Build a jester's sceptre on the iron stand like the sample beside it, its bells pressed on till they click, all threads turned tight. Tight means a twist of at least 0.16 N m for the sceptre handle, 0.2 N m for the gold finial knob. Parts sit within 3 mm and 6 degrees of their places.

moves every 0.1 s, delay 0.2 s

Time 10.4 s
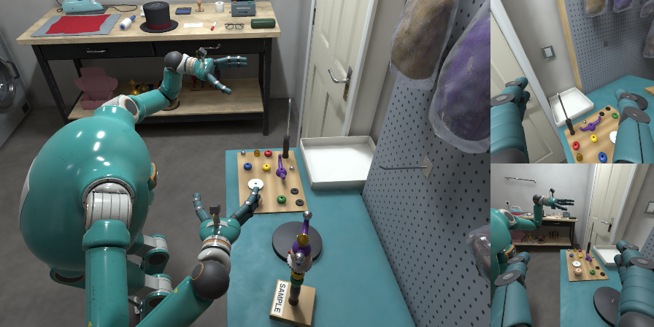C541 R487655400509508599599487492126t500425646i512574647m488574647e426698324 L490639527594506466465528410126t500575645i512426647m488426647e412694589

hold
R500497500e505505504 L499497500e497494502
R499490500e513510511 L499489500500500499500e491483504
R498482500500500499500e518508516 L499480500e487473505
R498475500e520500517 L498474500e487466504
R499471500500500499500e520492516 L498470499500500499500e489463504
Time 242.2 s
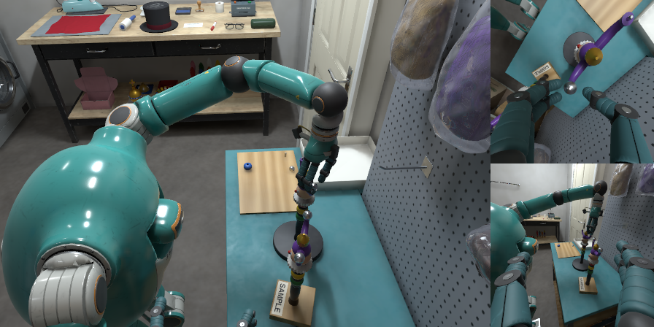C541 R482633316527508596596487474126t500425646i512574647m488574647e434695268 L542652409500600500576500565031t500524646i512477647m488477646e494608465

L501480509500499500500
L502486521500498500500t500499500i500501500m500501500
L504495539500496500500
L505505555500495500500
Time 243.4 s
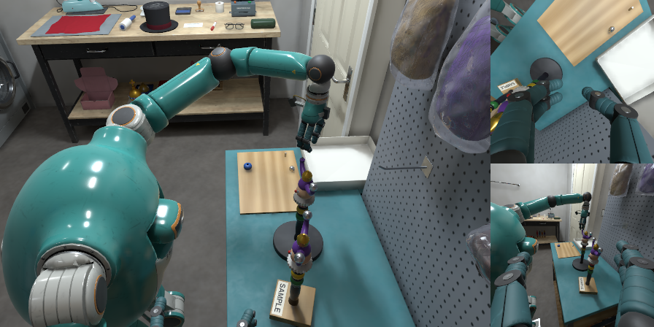C541 R482633316527508596596487474126t500425646i512574647m488574647e434695268 L547662462500600499563500578029t500523646i512478647m488477646e482615497

L500541550500493500500e488514516
L498541547500493500500
L496542542501493500500
L496539538501494499500
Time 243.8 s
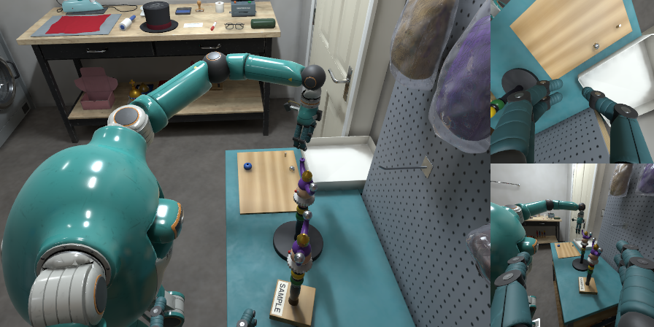C541 R482633316527508596596487474126t500425646i512574647m488574647e434695268 L548680485500600500554500584029t500523646i512478647m488477646e476622506

L495541533500494500500
L495540528500494500500
L496538520500496500500
L498534513500497499500
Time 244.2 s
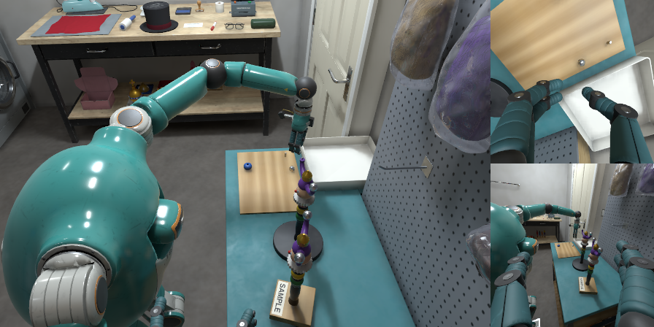C541 R482633316527508596596487474126t500425646i512574647m488574647e435695267 L546698502500600500546500589029t500523646i512478647m488477646e473630510

L499525507
L499517503
L500509501
hold
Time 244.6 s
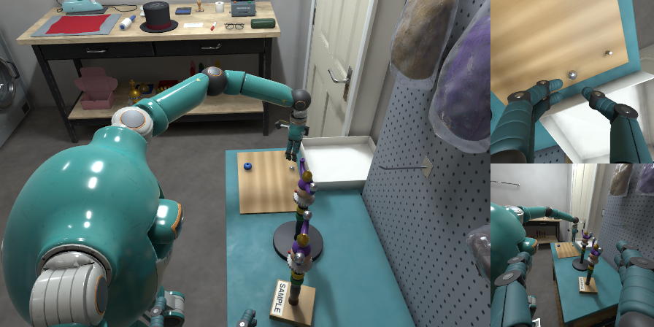C541 R482633316527508596596487474126t500425646i512574647m488574647e435695267 L545713509500600499542501591029t500523646i512478647m488477646e472637511

hold
L500500499
hold
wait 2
L500502500
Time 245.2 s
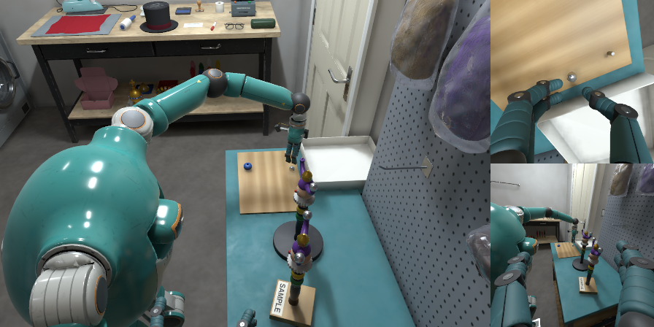C541 R482633316527508596596487474126t500425646i512574647m488574647e435695268 L545715509500600500542500591029t500523646i512478647m488477646e472638511

L499506500
L498514501
L498521501
L499524501
L500523501
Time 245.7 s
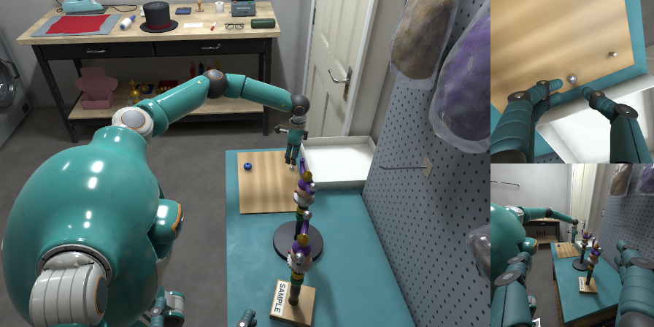C541 R482633316527508596596487474126t500425646i512574647m488574647e435695268 L545718509500600500542500591029t500523646i512478647m488477646e473639511

L500517500
L499511500
L500505500
hold
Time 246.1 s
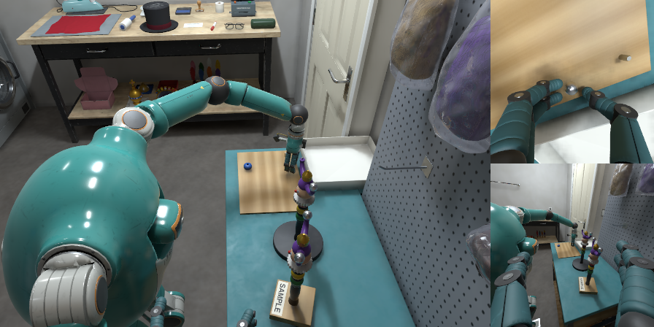C541 R482633316527508596596487474126t500425646i512574647m488574647e435695268 L544728509500600499542500591029t500523646i512478647m488477646e474644510

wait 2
L500501500
L500502500
Li500499500
L500503500t500496500i500504500m500504500
Lt500495500i500505500m500505500
Lt500495500
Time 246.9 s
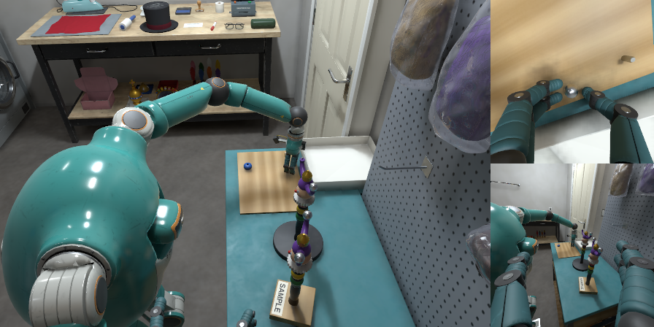C541 R482633316527508596596487474126t500425646i512574647m488574647e435695268 L544729509500600500541500591029t500523646i512478647m488478646e474645509

L500502500t500494500i500506500m500505500
Lt500494499m500505500
Lt500494499i500507499m500505500
L501502501501500500500t500494500m500505500
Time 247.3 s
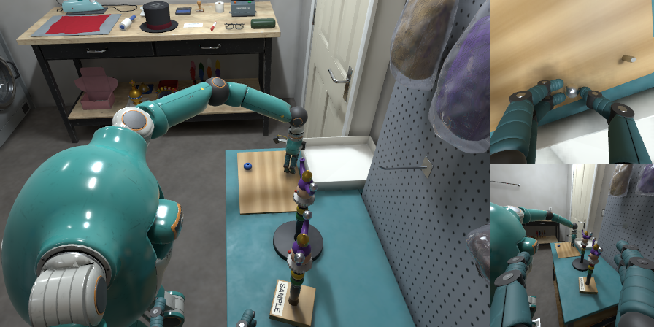C541 R482633316527508596596487474126t500425646i512574647m488574647e435695268 L544729509500600499542500591020t500519646i512479647m488483646e474645509

Lt500499500i500507499m500500499
Lt500501500i500506500
Lt500497499i500502499m500504499
Lt500494498i500503499m500505499
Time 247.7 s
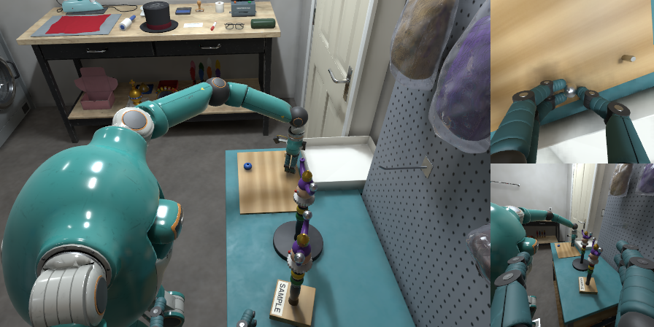C541 R482633316527508596596487474126t500425646i512574647m488574647e435695268 L545729509500600500542500591014t500515646i512483647m488484647e474645509

L500502501
hold
hold
L500499500i500504499
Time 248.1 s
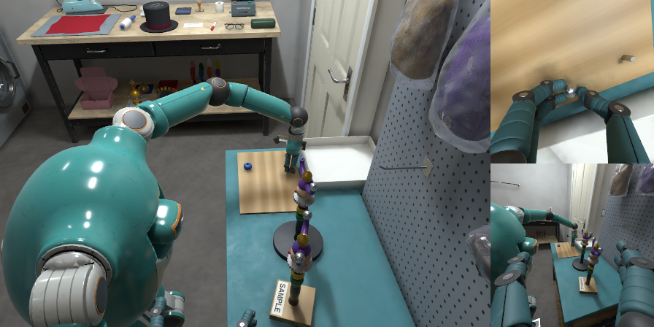C541 R482633316527508596596487474126t500425646i512574647m488574647e435695268 L545729509500600500542500591014t500515646i512483647m488485647e474645509

L500495500
L500485500
L500473499
L499461495
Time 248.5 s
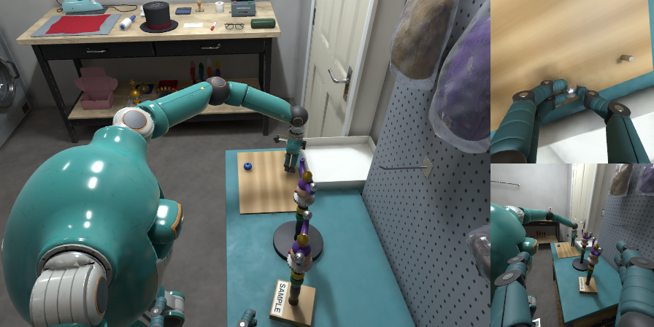C541 R482633316527508596596487474126t500425646i512574647m488574647e435695267 L544727509500600500542500591014t500515646i512483647m488485647e474644509

L499453488499501500500
L499449477500502501500
L499448467500503501500
L499448458500503500500
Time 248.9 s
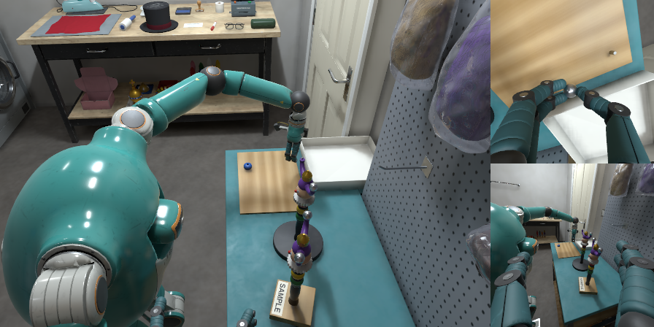C541 R482633316527508596596487474126t500425646i512574647m488574647e435695267 L544709506500600500542500591014t500515646i512483647m488485647e471636512

L498448454500503500500
L497448451499504501500e507476489
L497448450499504501500
L498448450500504500500
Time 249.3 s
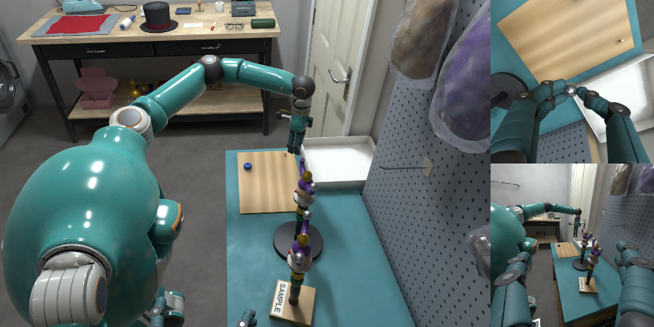C541 R482633316527508596596487474126t500425646i512574647m488574647e435695268 L543686487501600500547499588014t500515646i512483647m488485647e471626511

L498449450500504501500
L498448451500503501500
L498449451499503500500
L498453452499504500500
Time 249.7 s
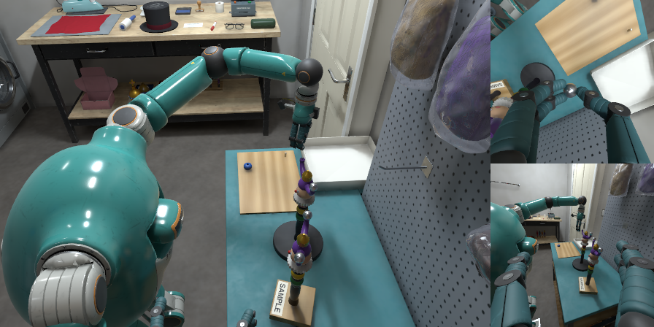C541 R482633316527508596596487474126t500425646i512574647m488574647e434695268 L542663466500600500552500585014t500515646i512483647m488485647e476616503

L498461455500504500500
L498472461500503500500
L498484469500502500500
L499495479
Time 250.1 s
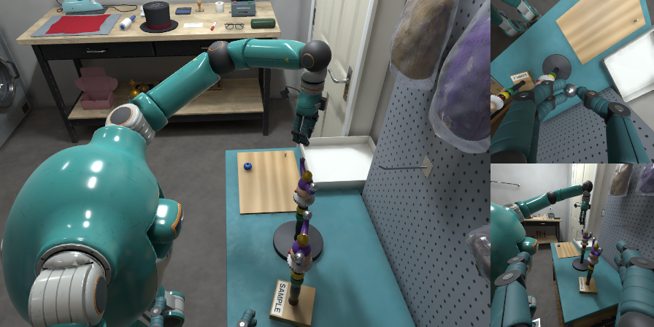C541 R482633316527508596596487474126t500425646i512574647m488574647e434695268 L540645445500600500556500583014t500515646i512483647m488485647e483608491

L500502487499501500500
L500507494
L500509499
L500506501
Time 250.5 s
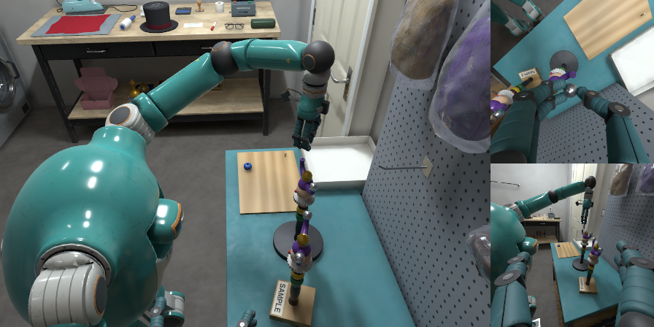C541 R482633316527508596596487474126t500425646i512574647m488574647e434695268 L540643437500600500558500582014t500515646i512483647m488485647e486605485

L500503500
hold
hold
hold
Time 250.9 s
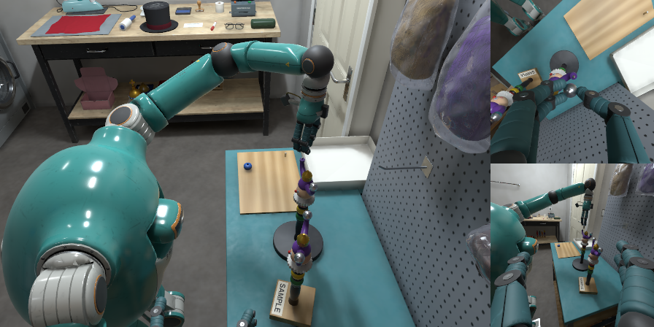C541 R482633316527508596596487474126t500425646i512574647m488574647e434695268 L540645437500600500558500581014t500515646i512483647m488485647e486607486

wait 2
L500503502
L500507503
L499512504e498502505
L498515505
L498512504
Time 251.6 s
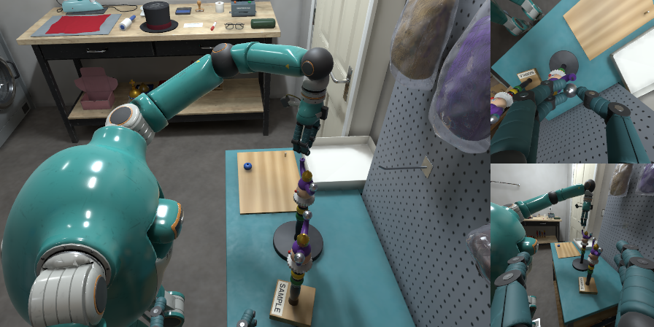C541 R482633316527508596596487474126t500425646i512574647m488574647e434695268 L540647438500600499558500581014t500515646i512483647m488485647e486607486

L499507502
L500502501
hold
hold
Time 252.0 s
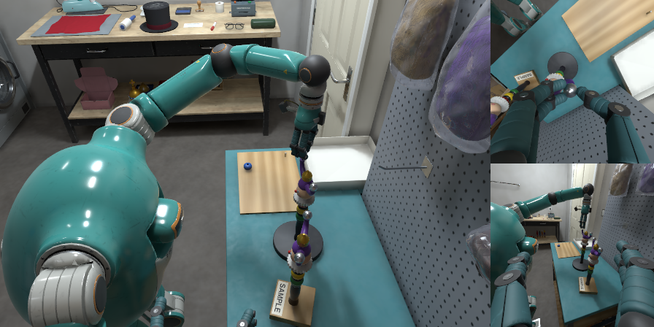C541 R482633316527508596596487474126t500425646i512574647m488574647e434695268 L539651439500600499558500581014t500515646i512483647m488485647e485609489

hold
L500502499
L500505499
L500506499
L500505500
L500505500
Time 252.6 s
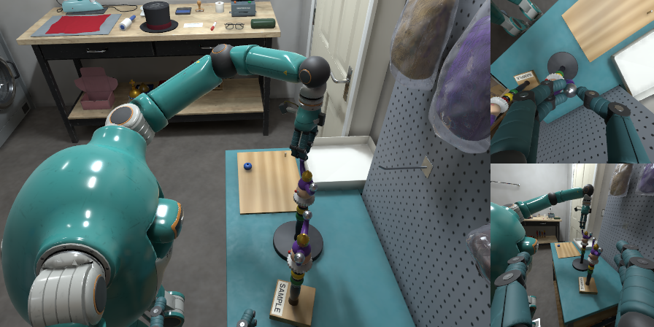C541 R482633316527508596596487474126t500425646i512574647m488574647e434695268 L539653439500600499558500581014t500515646i512483647m488485647e485609489

L500505500
L500503500
L500500500
Lm500503500
